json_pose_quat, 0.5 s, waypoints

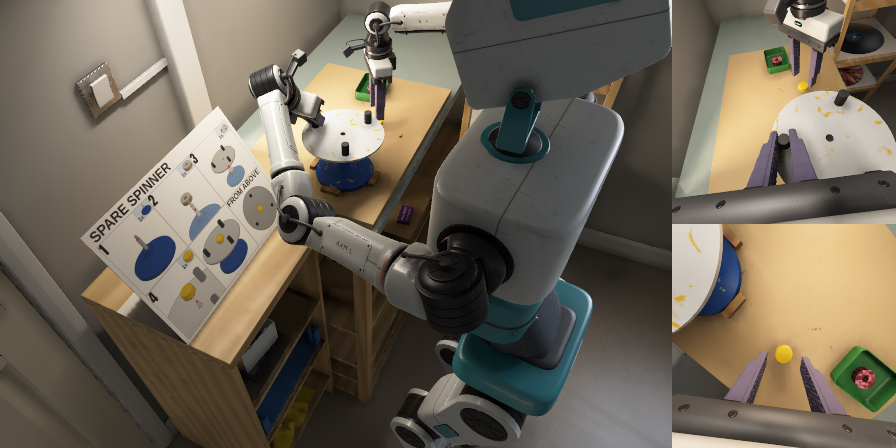R 533 -379 926, 0 0 -100, 68 -73 0, 55. L 580 -162 1015, 8 -63 -77, -99 -13 0, 17. Base. Camera -69 655 1783, 40 -54 -74, -83 -55 -5
{"right": {"position": [0.533, -0.379, 0.926], "rotation": [0.001, -0.930, -0.367, -0.002], "gripper": 0.055}, "left": {"position": [0.580, -0.162, 1.015], "rotation": [0.224, 0.706, -0.621, 0.256], "gripper": 0.017}, "base": [0.000, 0.000, 0.000]}

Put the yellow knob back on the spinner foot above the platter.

{"right": {"position": [0.532, -0.379, 0.888], "rotation": [0.002, -0.913, -0.408, -0.001], "gripper": 0.051}, "left": {"position": [0.579, -0.161, 0.988], "rotation": [0.224, 0.708, -0.618, 0.258], "gripper": 0.007}, "base": [0.000, 0.000, -0.001]}
